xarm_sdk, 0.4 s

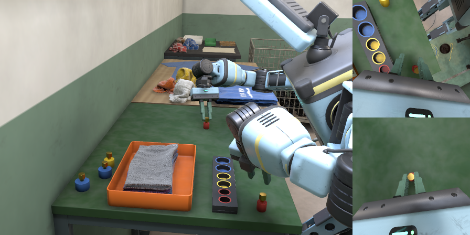R 467 -301 48, -16 48 -86, 94 33 1, 16. L 292 224 78, -25 -42 -87, -85 52 0, 36. Base. Camera 395 1073 530, 13 -93 -33, -99 -15 2
right.set_servo_cartesian([466.6, -300.6, 48.3, 179.5, -30.5, 109.8])
right.set_gripper_position(126)
left.set_servo_cartesian([292.2, 224.1, 78.4, -179.9, -29.5, -121.3])
left.set_gripper_position(279)
base.move(0.0, 0.0, 0.0)

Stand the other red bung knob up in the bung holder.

right.set_servo_cartesian([466.7, -300.5, 47.9, 179.5, -30.5, 109.8])
right.set_gripper_position(0)
left.set_servo_cartesian([284.8, 257.4, 81.0, -179.9, -29.5, -123.5])
base.move(0.0, -0.2, 0.0)
